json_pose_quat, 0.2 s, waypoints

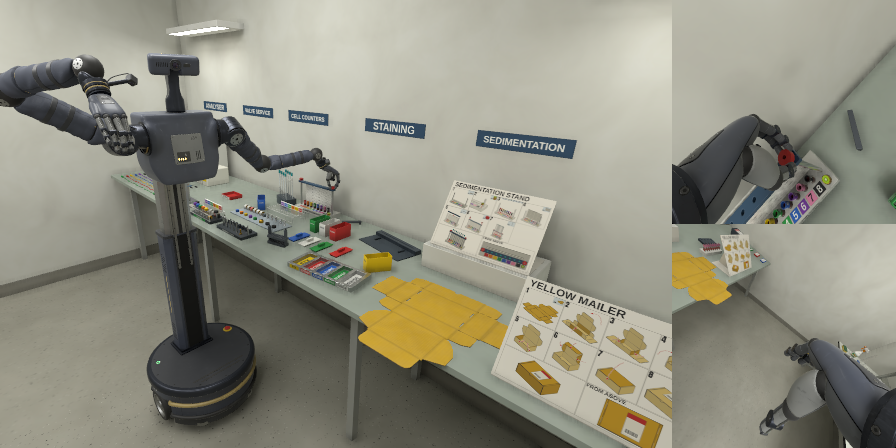R 425 -331 599, 0 0 -100, 100 0 0, 96, tips 15 -12 123, 21 106 124, 4 106 125, -13 107 122, -28 104 102. L 102 849 200, -1 0 -100, -27 -96 1, 16, tips 16 -31 124, 23 -62 125, 6 -63 125, -10 -40 60, -21 -39 55. Base. Camera 1573 -669 777, -64 68 -36, 72 69 2
{"right": {"position": [0.425, -0.331, 0.599], "rotation": [0.000, -0.707, -0.707, 0.000], "gripper": 0.096, "thumb": [0.015, -0.012, 0.123], "index": [0.021, 0.106, 0.124], "middle": [0.004, 0.106, 0.125], "ring": [-0.013, 0.107, 0.122], "little": [-0.028, 0.104, 0.102]}, "left": {"position": [0.102, 0.849, 0.200], "rotation": [0.003, 0.991, -0.135, -0.003], "gripper": 0.016, "thumb": [0.016, -0.031, 0.124], "index": [0.023, -0.062, 0.125], "middle": [0.006, -0.063, 0.125], "ring": [-0.010, -0.040, 0.060], "little": [-0.021, -0.039, 0.055]}, "base": [0.000, 0.000, 0.000]}

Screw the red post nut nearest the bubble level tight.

{"right": {"position": [0.425, -0.331, 0.600]}, "left": {"position": [0.102, 0.850, 0.200], "rotation": [-0.001, 0.943, -0.334, 0.000], "gripper": 0.001, "thumb": [0.017, -0.054, 0.116], "index": [0.022, -0.052, 0.122], "middle": [0.005, -0.053, 0.121], "ring": [-0.010, -0.041, 0.057], "little": [-0.021, -0.040, 0.053]}}
